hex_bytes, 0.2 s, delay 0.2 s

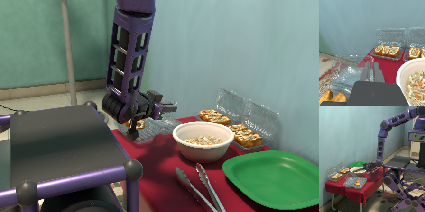R 32 328 911, 51 31 80, 76 28 -59, 7. Camera 434, 0 33 94, 100 1 0

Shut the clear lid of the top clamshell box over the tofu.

78B81A9218CF5888EE8CB
